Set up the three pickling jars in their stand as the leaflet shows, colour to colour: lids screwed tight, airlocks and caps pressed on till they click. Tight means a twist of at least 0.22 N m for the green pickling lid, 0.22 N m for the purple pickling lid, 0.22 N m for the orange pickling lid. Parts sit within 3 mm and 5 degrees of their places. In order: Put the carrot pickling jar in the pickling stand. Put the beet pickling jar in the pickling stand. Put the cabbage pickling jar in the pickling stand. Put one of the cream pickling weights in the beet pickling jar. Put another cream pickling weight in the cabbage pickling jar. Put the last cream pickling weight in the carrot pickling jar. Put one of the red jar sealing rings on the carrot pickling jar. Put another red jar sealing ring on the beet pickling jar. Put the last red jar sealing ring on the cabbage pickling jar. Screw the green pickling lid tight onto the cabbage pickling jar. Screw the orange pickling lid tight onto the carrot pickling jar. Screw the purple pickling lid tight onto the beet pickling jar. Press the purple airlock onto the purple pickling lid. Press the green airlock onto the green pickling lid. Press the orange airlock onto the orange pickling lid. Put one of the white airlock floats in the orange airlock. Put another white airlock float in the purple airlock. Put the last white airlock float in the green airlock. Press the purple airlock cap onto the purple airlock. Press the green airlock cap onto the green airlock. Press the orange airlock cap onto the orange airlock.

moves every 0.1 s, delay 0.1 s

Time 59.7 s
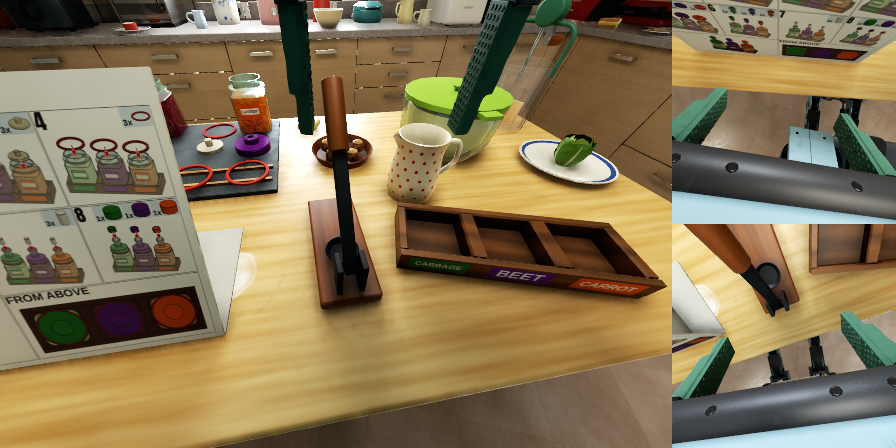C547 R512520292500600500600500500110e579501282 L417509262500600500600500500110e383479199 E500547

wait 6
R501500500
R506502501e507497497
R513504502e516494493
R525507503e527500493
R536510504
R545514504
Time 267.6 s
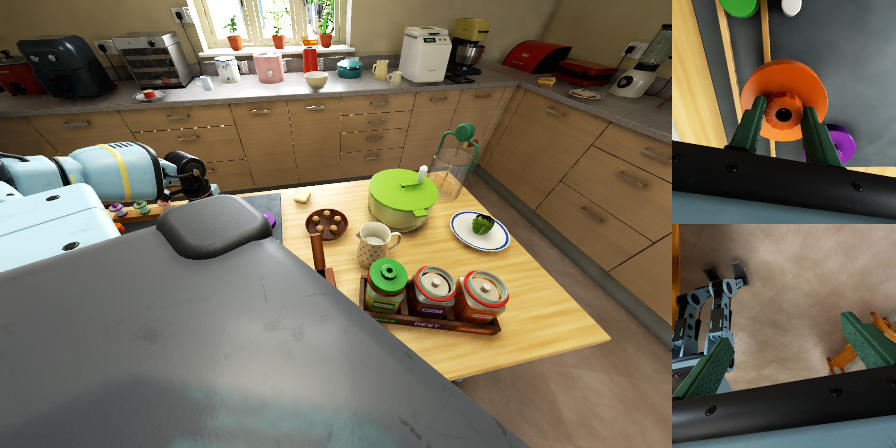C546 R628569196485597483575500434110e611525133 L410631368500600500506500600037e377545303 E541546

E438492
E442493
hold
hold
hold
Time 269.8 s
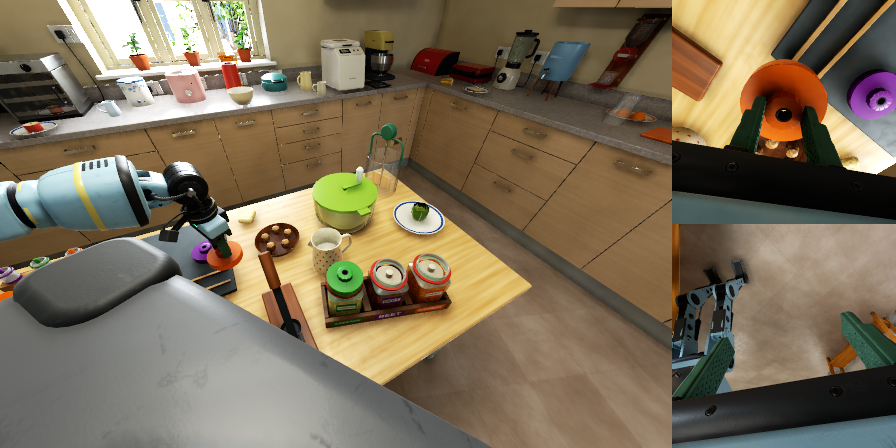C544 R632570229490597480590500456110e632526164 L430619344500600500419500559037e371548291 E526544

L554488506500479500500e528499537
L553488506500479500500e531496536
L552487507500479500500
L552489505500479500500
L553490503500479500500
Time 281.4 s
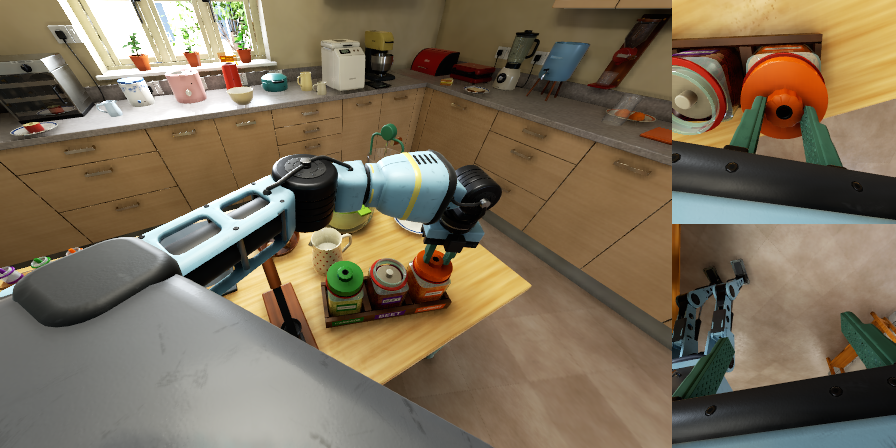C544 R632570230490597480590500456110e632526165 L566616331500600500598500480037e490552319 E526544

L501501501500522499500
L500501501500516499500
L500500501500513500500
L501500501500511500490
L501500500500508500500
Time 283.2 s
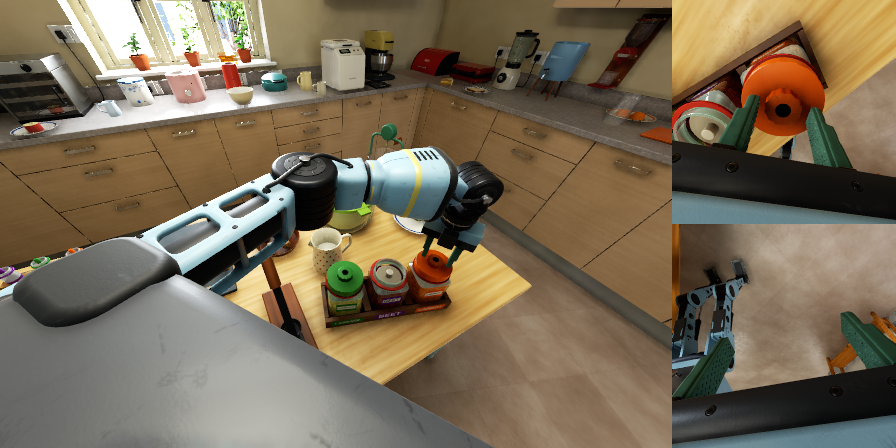C544 R632570230490597480590500456110e632526164 L566613331500600500584500445050e490552319 E526544

L478487505500491500500
L464494508500486500500
L453500510500482500500
L448502511499480500500
L445503511499479500500
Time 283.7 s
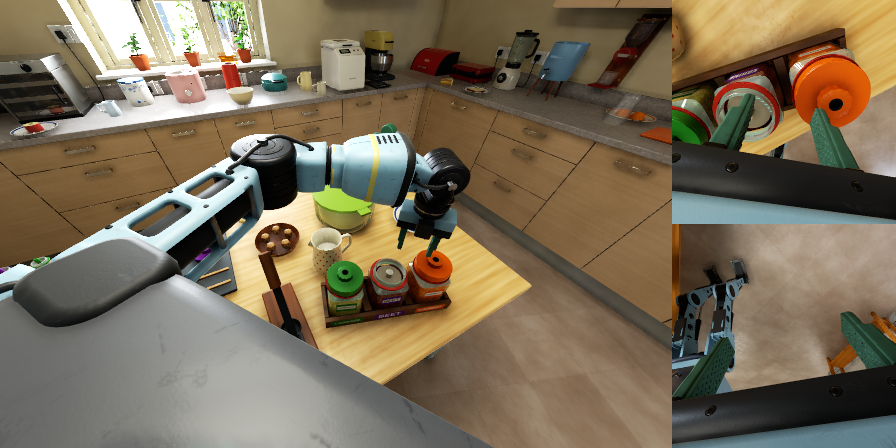C544 R632570230490597480590500456110e632526164 L549609335500600501594500466058e474548327 E526544

L446504510500479500500
L446504511500479501500
L446504511499479501500e449497504
L445504511499479501500
L446504511500479501500
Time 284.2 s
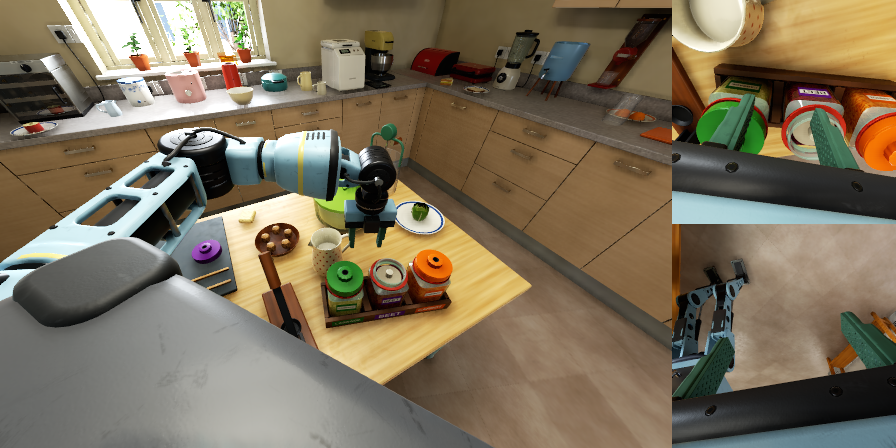C544 R632570230490597480590500456110e632526164 L519611341500600500600500505058e444548333 E526544

L446504511500479500500
L446505511499479500500
L446505511499479500500
L446505511500479501500
L447505511500479501500
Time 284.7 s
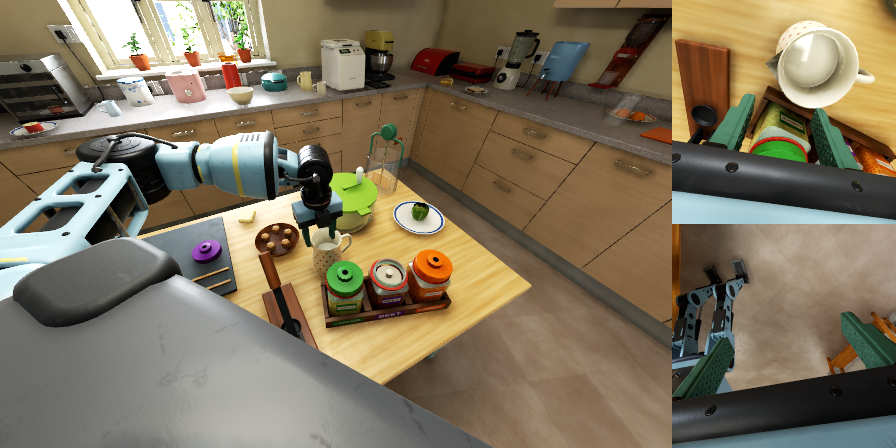C544 R632570230490597480590500456110e632526164 L490613347501600500590499544058e417549328 E526544

L447507511500479501500
L446509511500479500500e462499479
L446511511500479500500
L448512511500479500500
L448513511500479501500
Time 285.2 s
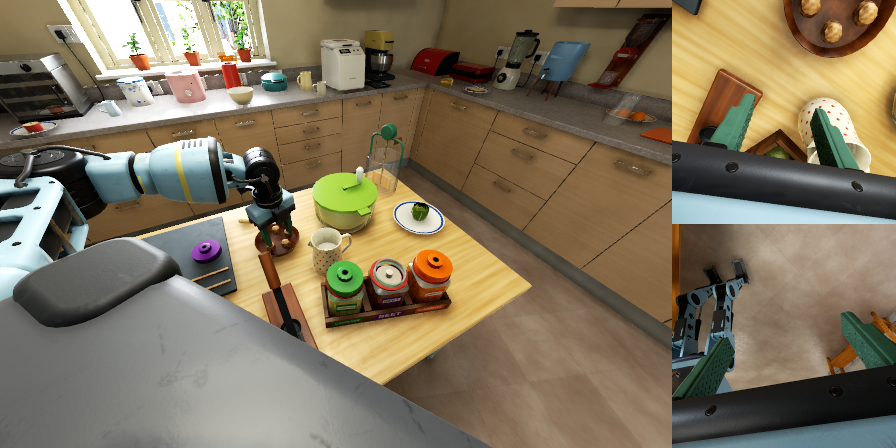C544 R632570229490597480590500456110e632526164 L461618354500600500566500575058e395549317 E526544

L448514511500479501500
L448515511500479500500
L448515511500479500500
L448515510500479501500
L448515510500479501500
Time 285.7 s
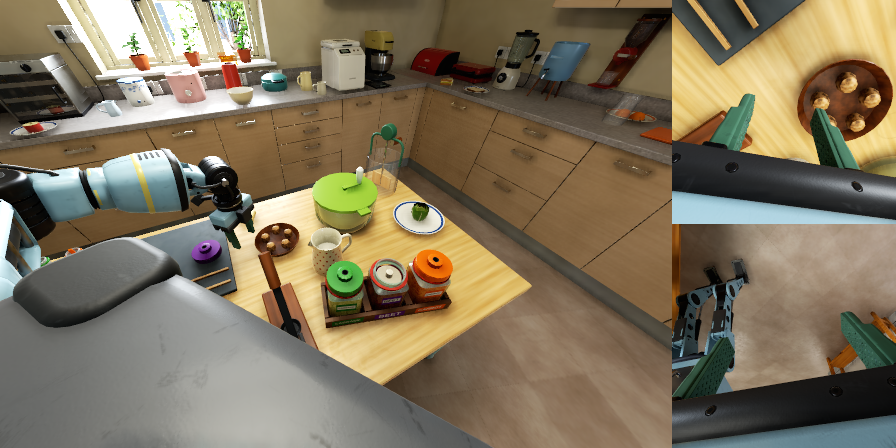C544 R632570229490597480590500456110e632526164 L433626360500600500531500595058e382550306 E526544

L449515511500480500500
L449515511501480500500
L449515510501479500500
L455513509500481500500
L462511508500485501500
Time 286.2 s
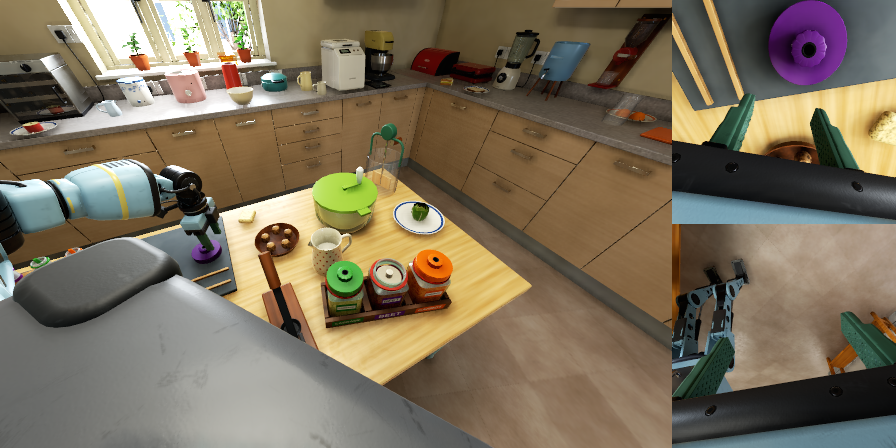C544 R632570229490597480590500456110e632526164 L405635366501600500492500600058e376551299 E526544

L472508506501489501500
L483505504501493500500
L490503502500496500500
hold
hold
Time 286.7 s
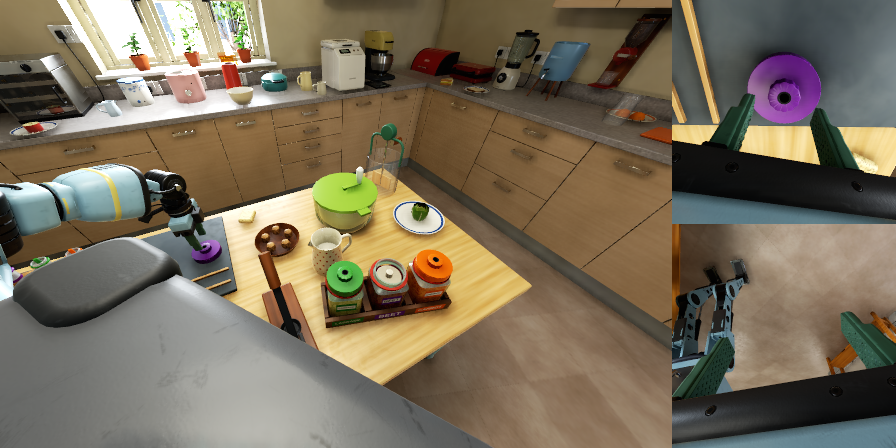C544 R632570229490597480590500456110e632526164 L394638368500600500477500597058e376552299 E526544

hold
L499505500
L499510500
L499516500
L499518500
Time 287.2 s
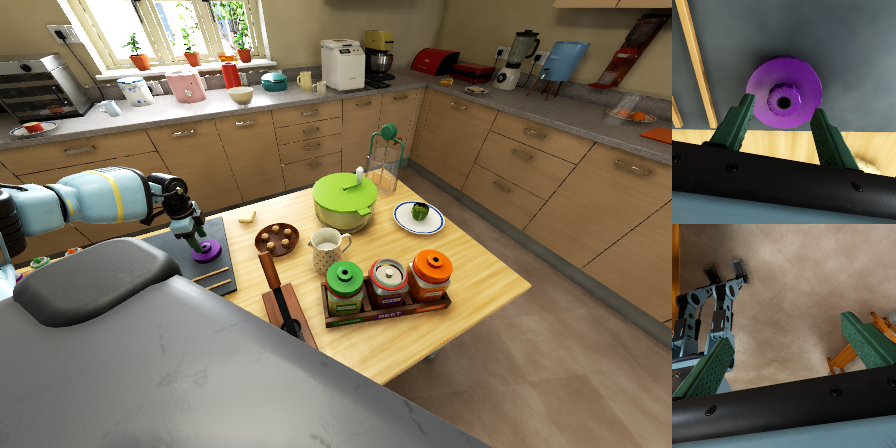C544 R632570229490597480590500456110e632526164 L394641368500600500477500597058e377552299 E526544

L500515500
L500510500e503499503
hold
hold
hold
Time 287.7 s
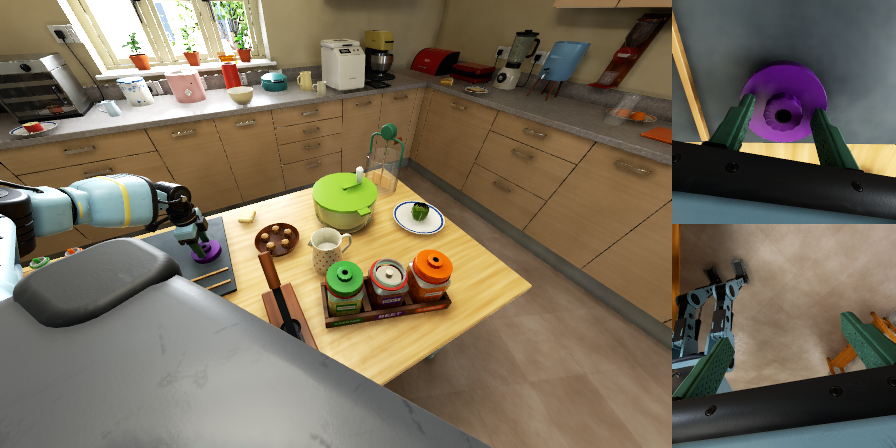C544 R632570229490597480590500456110e632526164 L394647368500600500477500597058e378554301 E526544

L500501500500500501470
hold
L501500500500500500500
hold
hold
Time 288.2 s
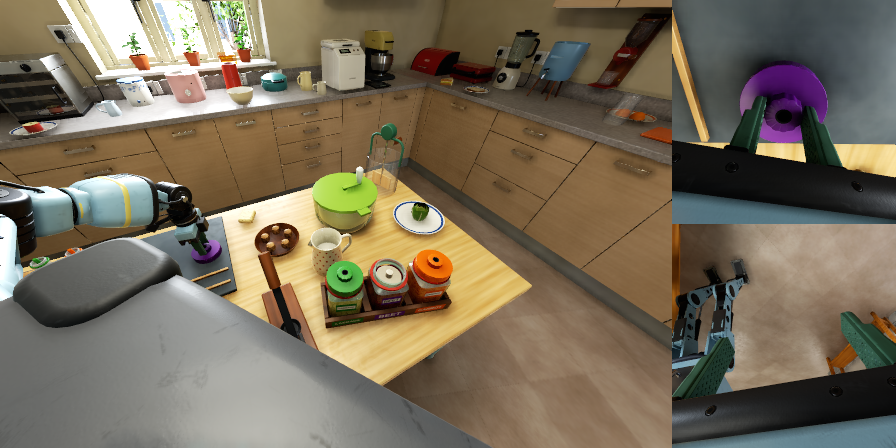C544 R632570229490597480590500456110e632526164 L394647368500600500477500597036e379554302 E526544

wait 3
L500494500
L501487499
L507482498500497500500
L515481495500492500500
L529481492500486500500
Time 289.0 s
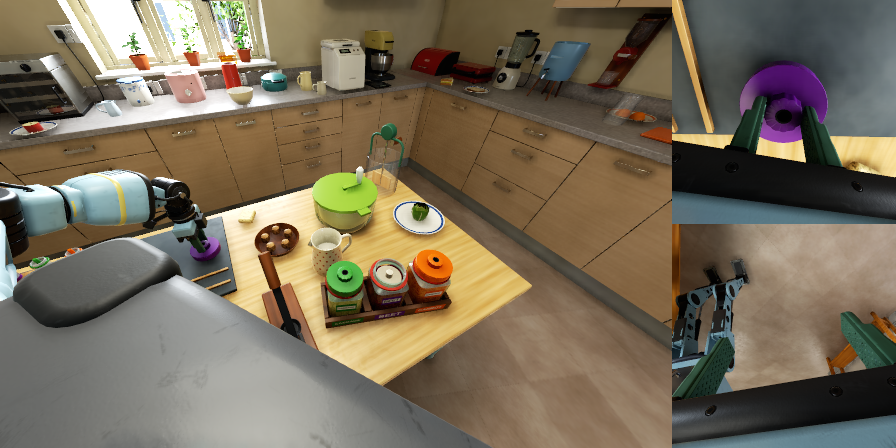C544 R632570229490597480590500456110e632526164 L395642368500600500475500597036e377552300 E526544

L540481489499481500500
L546481487499479500500
L548481486500478499500
L548481486500477499500
L547481486499477500500
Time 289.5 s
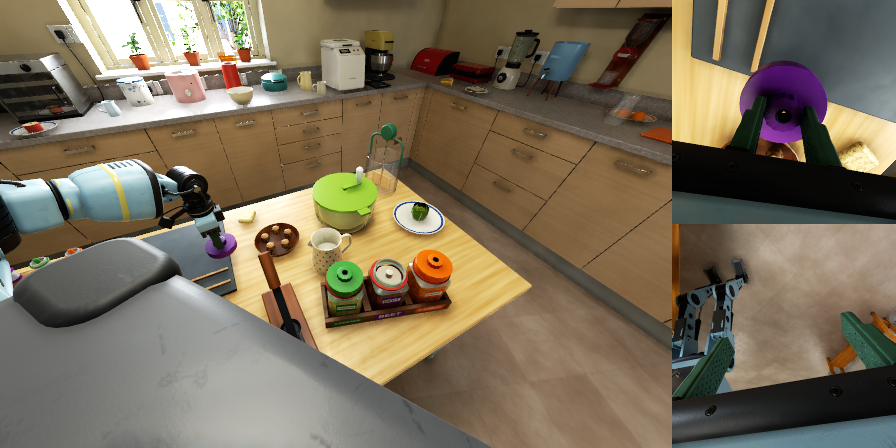C544 R632570229490597480590500456110e632526164 L416631362500600500444500583036e376550299 E526544

L547482486499477500500
L548481487499477500500e512496515
L548480487499477500500
L548480487500477500500
L548482486500477500500
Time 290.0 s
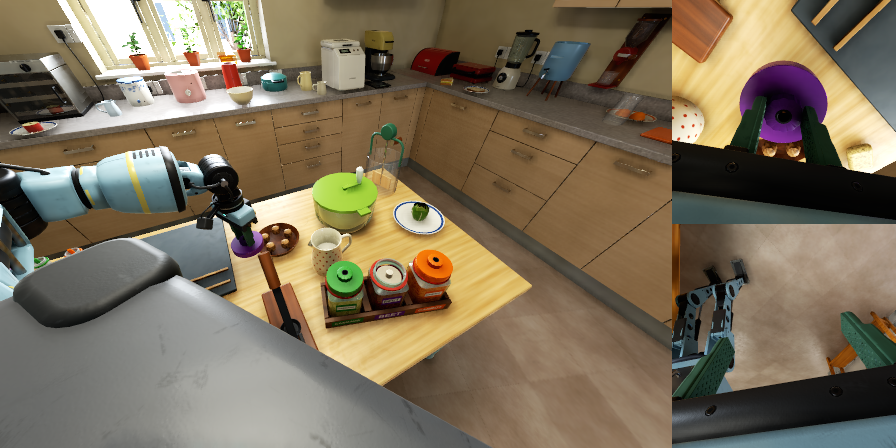C544 R631570229490597480590500456110e632526164 L441621354500600500415500552036e382549306 E526544

L548482486500477500500
L548482486499477500500
L548483486499477500500
L549485486500477500500e533494523
L549486486500477500500e536493522
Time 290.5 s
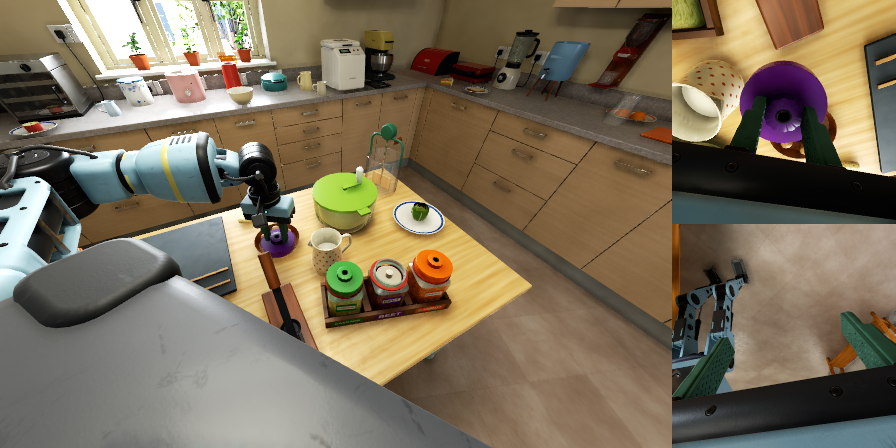C544 R631570229490597480590500456110e632526164 L467611346500600500401500512036e395548317 E526544

L550487486500477500500e539494521
L550489486500477500500e541496519
L550491486500477500500e544496518
L550492486500477500500
L550495486500478500500
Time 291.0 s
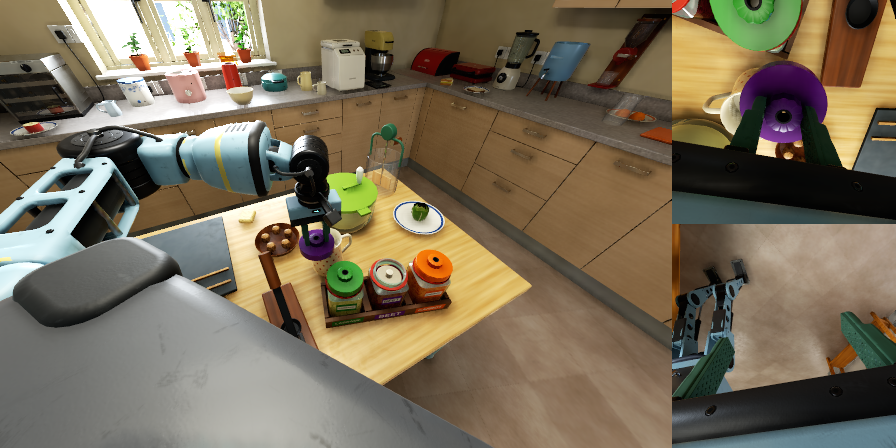C544 R632570229491597480590500456110e632526164 L494604338500600500405500469036e416545328 E526544

L551496486500478500500
L550500486500477500500
L550502486500477500500
L549505486500478499500
L546507486500479499500
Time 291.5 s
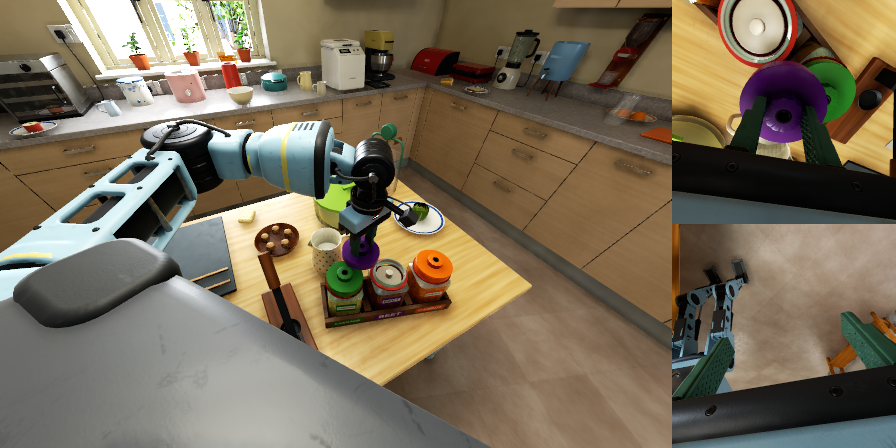C544 R631570229490597480590500456110e632526164 L521603330499600500426499432036e443545333 E526544

L539508489500482500500
L531507492501486500500
L520506494501490500500
L512504496500494499500
L505502499
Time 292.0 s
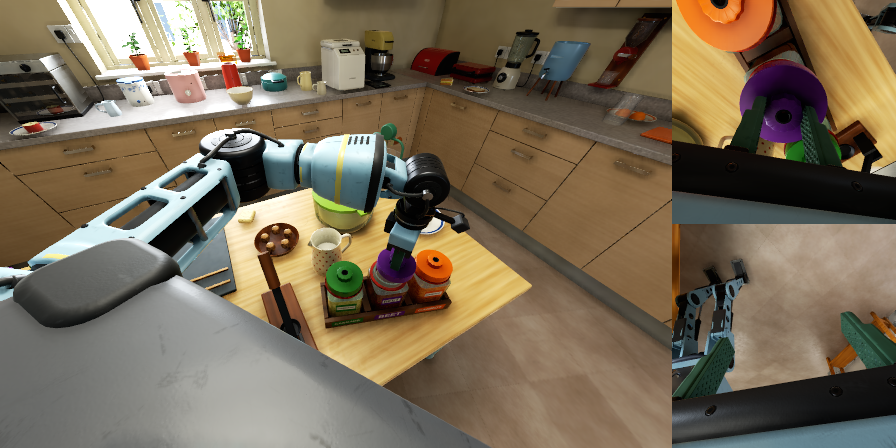C544 R631570229490597480590500456110e632526164 L540607324499600500450500413036e462548331 E526544

L501500500
L500499500500500500500
hold
L499500500e501496499
L496503502
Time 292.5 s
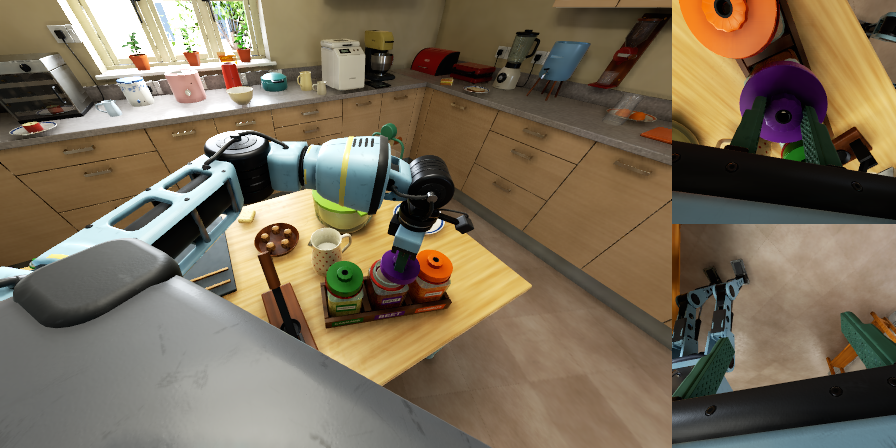C544 R631570229490597480590500456110e632526164 L542607324500600500452500412036e463548330 E526544

L493506504
L490511505
L492509505
L495509503
L498509501
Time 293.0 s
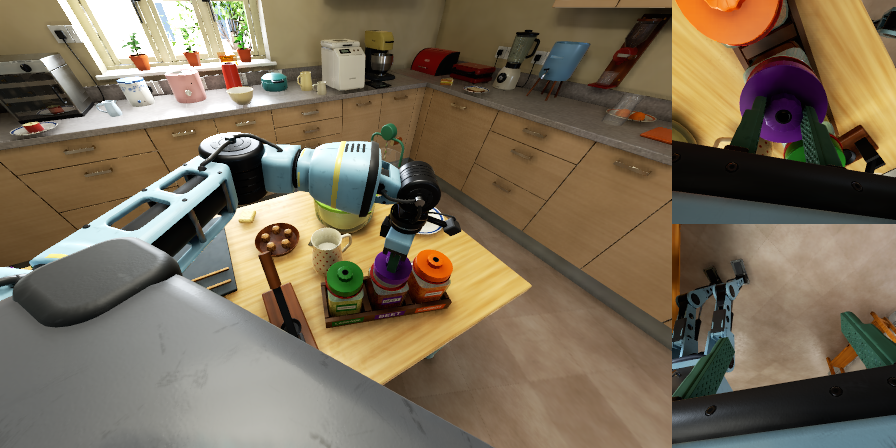C544 R632570230490597480590500456110e632526164 L538612326500600500452500412036e460549331 E526544

L500508500
L500507500
L500504500
hold
hold
